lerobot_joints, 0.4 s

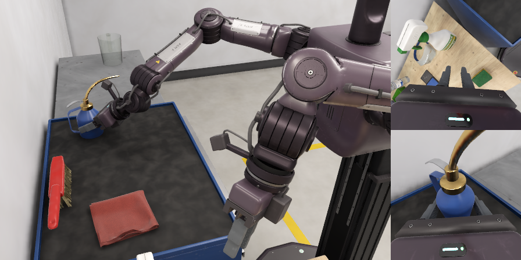R joints 102 38 -124 76 -43 -41 -26, 742 -368 42, 73 -46 -50, -53 -85 1, 76. L joints 152 55 -137 105 -78 16 76, 519 346 192, 33 8 -94, -77 -55 -32, 25. Torso joints 739. Camera 687 683 648, -24 -81 -54, -96 29 -1
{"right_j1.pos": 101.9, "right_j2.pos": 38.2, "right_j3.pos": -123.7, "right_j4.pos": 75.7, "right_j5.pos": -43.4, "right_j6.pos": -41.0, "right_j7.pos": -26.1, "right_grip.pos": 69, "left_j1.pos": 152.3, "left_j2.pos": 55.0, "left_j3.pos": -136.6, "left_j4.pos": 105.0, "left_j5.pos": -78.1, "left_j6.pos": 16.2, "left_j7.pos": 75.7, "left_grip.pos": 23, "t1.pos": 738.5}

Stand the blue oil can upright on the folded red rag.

{"right_j1.pos": 101.9, "right_j2.pos": 38.3, "right_j3.pos": -123.7, "right_j4.pos": 75.7, "right_j5.pos": -43.4, "right_j6.pos": -41.0, "right_j7.pos": -26.2, "right_grip.pos": 60, "left_j1.pos": 152.3, "left_j2.pos": 55.0, "left_j3.pos": -136.6, "left_j4.pos": 105.0, "left_j5.pos": -78.1, "left_j6.pos": 16.3, "left_j7.pos": 75.8, "left_grip.pos": 23, "t1.pos": 738.5}
